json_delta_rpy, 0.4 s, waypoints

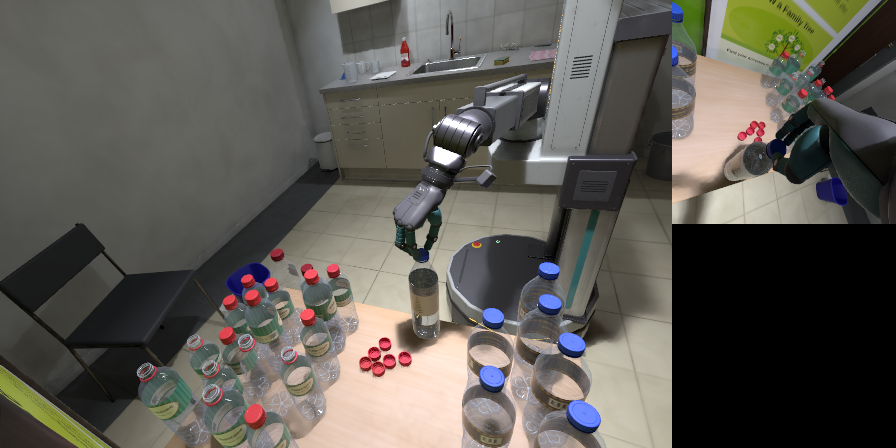R 209 772 978, -2 0 -100, 62 78 -1, 20, tips 14 31 120, 23 66 123, 7 65 122, -8 30 74, -17 31 66. Camera 59 1276 1409, 47 -70 -54, -88 -44 -20

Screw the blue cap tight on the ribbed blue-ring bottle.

{"arm": {"position": {"x": -0.5, "y": 0.4, "z": -5.1}, "rotation": {"roll": 0.1, "pitch": -0.7, "yaw": -15.7}, "grip": 0.05, "thumb": {"thumb_x": 1.5, "thumb_y": 3.5, "thumb_z": -0.5}, "index": {"index_x": -0.7, "index_y": -3.6, "index_z": -0.7}, "middle": {"middle_x": -0.1, "middle_y": -3.2, "middle_z": -0.8}, "ring": {"ring_x": -0.3, "ring_y": -0.3, "ring_z": -0.5}, "little": {"little_x": 0.6, "little_y": 0.4, "little_z": 0.8}}}
